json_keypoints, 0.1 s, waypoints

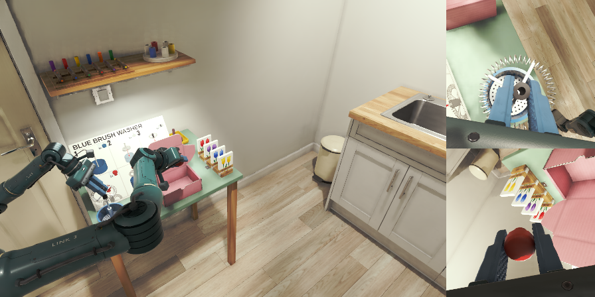R 680 -104 278, 80 13 -59, -53 63 -57, 28. L 462 97 185, 35 -45 -82, -78 -62 1, 17. Base. Camera 154 -716 900, 64 50 -58, 61 -79 -1
{"right": {"points": [584.5, -120.0, 348.7, 692.9, -119.5, 291.8, 667.4, -89.0, 264.1]}, "left": {"points": [420.4, 151.6, 283.5, 448.0, 85.7, 185.4, 476.7, 108.5, 185.0]}, "base": [0.0, 0.0, 0.000]}

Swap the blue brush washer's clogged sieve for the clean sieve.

{"right": {"points": [585.7, -120.2, 350.0, 691.0, -116.6, 289.3, 670.6, -92.4, 267.6]}, "left": {"points": [420.2, 152.6, 266.0, 451.0, 89.2, 167.8, 473.5, 107.0, 167.5]}, "base": [-0.2, -0.1, 0.000]}
